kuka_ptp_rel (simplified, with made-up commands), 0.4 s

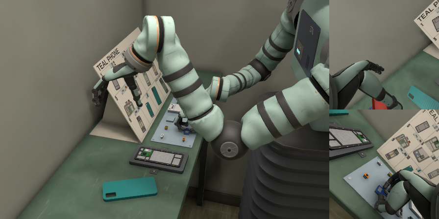R joints 16 26 -49 113 26 -104 99, 377 -115 8, 0 -1 -100, 99 -16 0, 8, tips 14 23 91, 15 52 92, 5 37 62. L joints 47 7 4 105 61 -146 67, 535 187 285, 0 0 -100, -100 0 0, 81, tips 13 10 103, 18 -89 104, 3 -90 105. Torso joints 355. Base. Camera 346 899 695, 9 -86 -51, -99 -11 1

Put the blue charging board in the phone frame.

R: PTP_REL {A1 0.11, A2 -0.41, A3 0.85, A4 1.40, A5 1.33, A6 -2.31, A7 0.03}
R: GRIP(0.0)
R: SET_thumb({thumb_x -0.2, thumb_y 4.7, thumb_z -1.6})
R: SET_index({index_x 0.4, index_y -4.1, index_z -1.7})
R: SET_middle({middle_x 0.1, middle_y -0.1, middle_z -4.2})
L: PTP_REL {A1 -0.08, A2 0.01, A3 -0.03, A4 0.05, A5 -0.02, A6 0.06, A7 -0.03}
